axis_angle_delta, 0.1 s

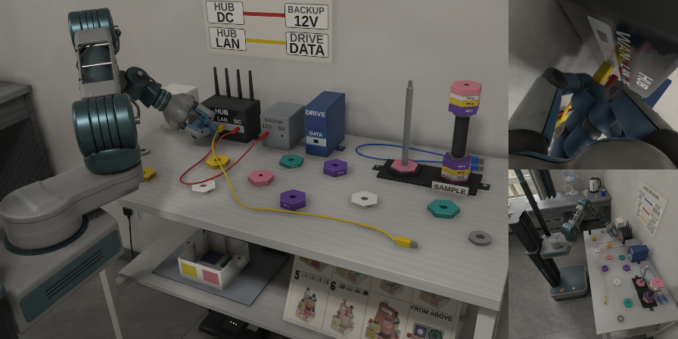R 663 17 848, 45 -65 -61, -2 -69 72, 0, tips 0 -14 158, -22 0 88, 0 -18 117, 8 0 143. Base. Camera -443 -808 1442, 75 48 -47, 51 -86 -7

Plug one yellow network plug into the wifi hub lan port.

position: 0.3 0.1 -0.2; thumb: 0.0 1.1 -0.7; index: -0.1 0.0 0.9; middle: 0.0 -0.6 -1.5; ring: -0.3 0.0 -0.2
base: 0.0 0.0 0.0
